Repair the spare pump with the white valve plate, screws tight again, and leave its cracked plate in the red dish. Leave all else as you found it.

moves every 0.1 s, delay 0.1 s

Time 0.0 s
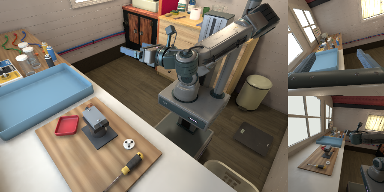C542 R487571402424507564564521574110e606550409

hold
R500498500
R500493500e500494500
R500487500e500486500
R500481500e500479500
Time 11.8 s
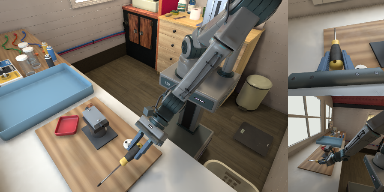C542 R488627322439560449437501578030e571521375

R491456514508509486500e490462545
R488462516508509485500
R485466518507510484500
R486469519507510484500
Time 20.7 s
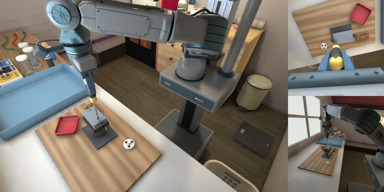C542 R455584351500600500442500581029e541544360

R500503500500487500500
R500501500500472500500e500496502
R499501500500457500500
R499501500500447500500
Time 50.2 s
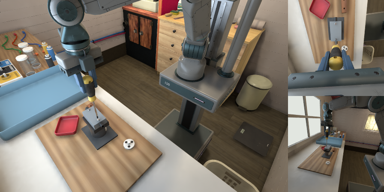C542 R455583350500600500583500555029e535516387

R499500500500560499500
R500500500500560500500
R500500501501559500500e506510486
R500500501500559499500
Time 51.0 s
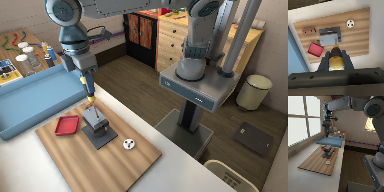C542 R455583350500600500546500411029e539523376

R500499501500560500500
R500500500500559499500
R500500501500559499500e501515487
R500500501500560499500
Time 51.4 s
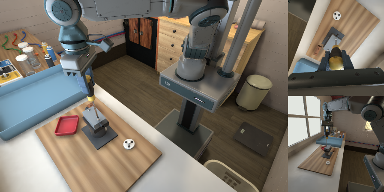C542 R455582350500600500466500406029e540529370

R501500500500560500500
R501499500500560500500e501514488
R500500501500559499500
R500500500501559499500e499517488
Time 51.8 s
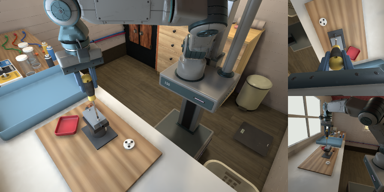C542 R455582351500600500407500463029e541535366

R500500501501560500500
R501500501500560500500e499515490
R500500500500560500500
R500500500500559499500e497515492
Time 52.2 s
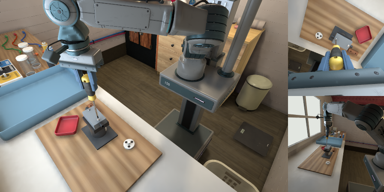C542 R455582351500600500410500544029e541541362

R500500500500558499500
R500500500500550500500
R500500500501540500500e498510495
R500500500500523500500
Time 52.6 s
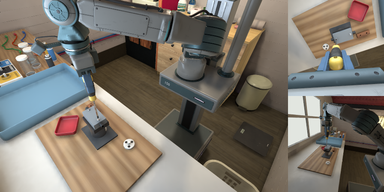C542 R455582350500600500465500593029e540546359

R500500500500509500500
hold
hold
R500503500
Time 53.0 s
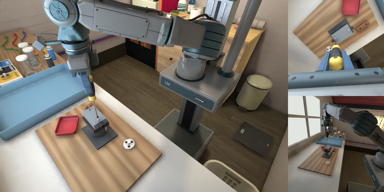C542 R455582350500600500478500598029e540546359

R500505501
R500506501
R500506500500498500500
R500504500500486500500
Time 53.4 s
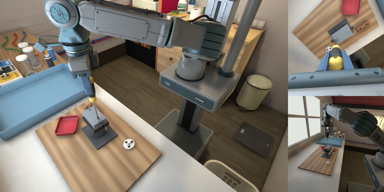C542 R455584351500600500478500597029e540547358

R500502500500472500500e501496502
R500502500500457500500
R500502500500446500500e502490505
R500502500500441500500
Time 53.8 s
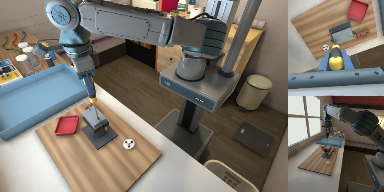C542 R455584351500600500438500579029e541544360

R499502500500440500500
R499502500500440500500e501486509
R500501500500439500500
R500501500500439500500e501487509
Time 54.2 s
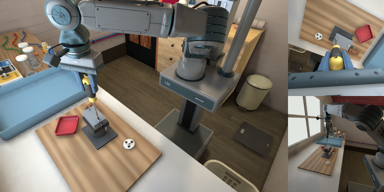C542 R455584351500600500400500507029e541538364

R500502499500440500500
R499502499500441500500
R499502499500440500500e498485511
R499502500499440499500
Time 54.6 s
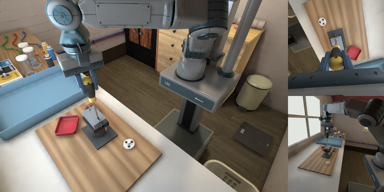C542 R455584351499600500428500430029e541532368

R500502500500440500500e497487511
R500502500500440500500
R500502499500440500500
R500502499500441499500e495488513
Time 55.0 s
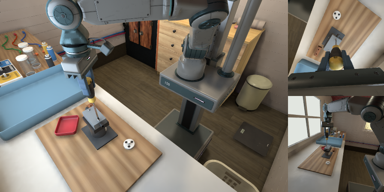C542 R455584351499600500504500400029e540526374

R500502500500441500500
R500502500500440500500
R500502500500440500500e495489514
R500502500500440500500
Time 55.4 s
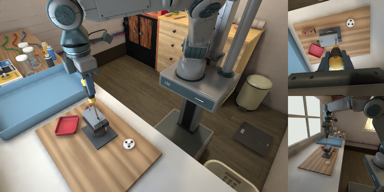C542 R455584350500600500577500436029e538521379

R500502500500441500500
R500502500500441500500e494491513
R500502500500440500500
R501502500500440500500
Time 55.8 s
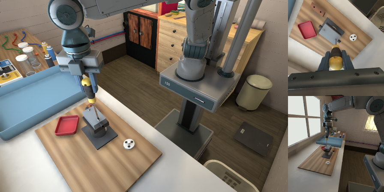C542 R455585350500600500599500514029e536517385

R501502501500440500500e494493513
R500502501500441500500
R500502500500441500500
R500502500500440500500
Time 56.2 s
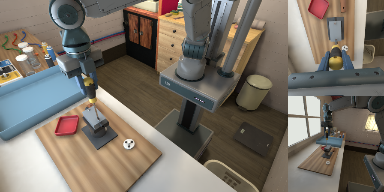C542 R455585350500600500556500583029e533514390

R500502501500441500500e494495511
R500502501500450500500
R500501501500461500500
R500501501500477500500
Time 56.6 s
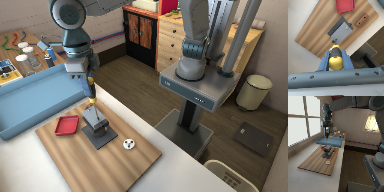C542 R455585350500600500484500599029e531512394

hold
hold
hold
R499501500
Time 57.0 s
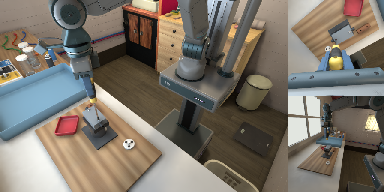C542 R455585351500600500471500596029e531512395

R499500500
R499497500
R500494500
R500492500
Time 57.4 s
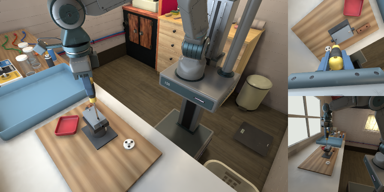C542 R455584351500600500471500596029e530512395

R500492500
R500494500
hold
hold
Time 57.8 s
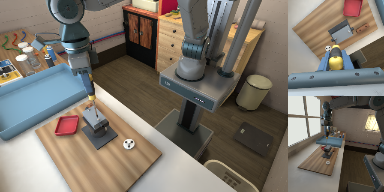C542 R455581351500600500471500596029e530512395

hold
R499499501500513500500
R498499502500527500500e504503494
R497499503500541500500
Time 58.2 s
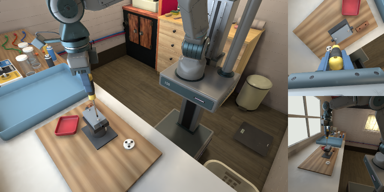C542 R455581351500600500488500599029e531512394

R496500504500550500500
R495500505500555500500
R495500505500555499500e504506488
R496500504500555499500e504507486
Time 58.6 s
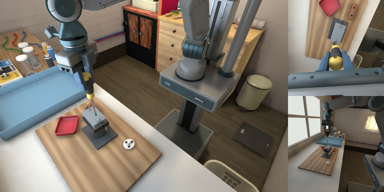C542 R453581353500600500557500582029e532514391

R496501503500556500500e504508487
R496501504500556500500e503508489
R496500505500556500500e502508489
R495499505500555499500e501508488
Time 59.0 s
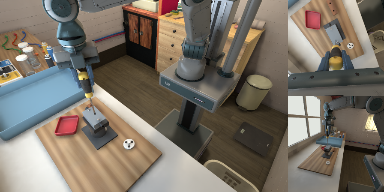C542 R451581354500600500598500517029e534517386

R496500505500555499500e501509487
R495500504500556499500
R496500504500556500500
R496500505500556500500
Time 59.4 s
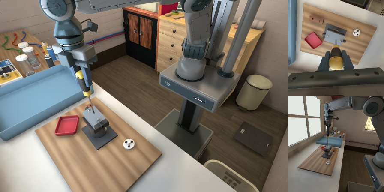C542 R449581356500600500582500443029e534521381

R496500505500556499500e500512487
R496500505500555499500e499514485
R496500504501555500500e499514486
R496500505500556500500e499512489
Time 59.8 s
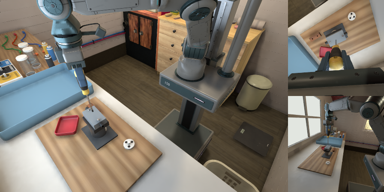C542 R448581358500600500518500402029e534525376

R496500505500556500500e498512489
R496500505500556499500e497512490
R497500504500555499500e497513490
R496500505500556500500e497514490
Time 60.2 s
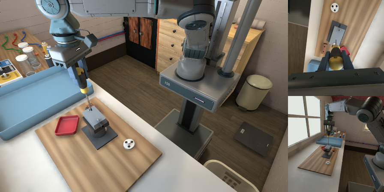C542 R446581360500600500443500418029e533531372

R496500505500556500500e497514491
R496500505500556500500e496513492
R497500505500555500500e495513492
R497500505500556500500e495513492
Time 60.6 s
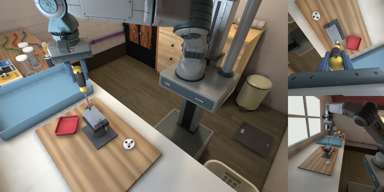C542 R445581362500600500402500481029e532536368

R497501505500556499500e494513493
R496500505500556499500e493513494
R495500505500554500500e493512495
R496500504500547500500e495511496
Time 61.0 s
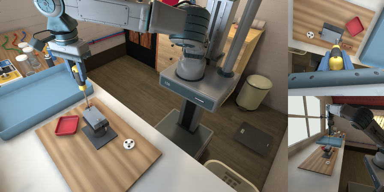C542 R443581363500600500417500556029e529541365

R498501503500537500500
R499503502500521500500
R500505500500508500500
hold
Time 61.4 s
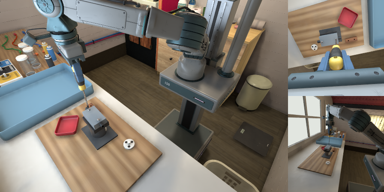C542 R443583364500600500441500581029e529544364

hold
hold
R500503501
R500506500
R500508500
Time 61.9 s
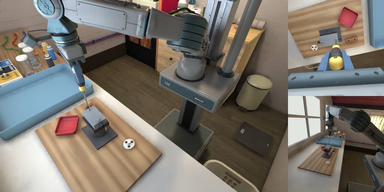C542 R443584364500600500441500581029e529544364

R500506500500498500500
R500504500500487500500
R499503500500473500500e500497502
R499502499500458500500
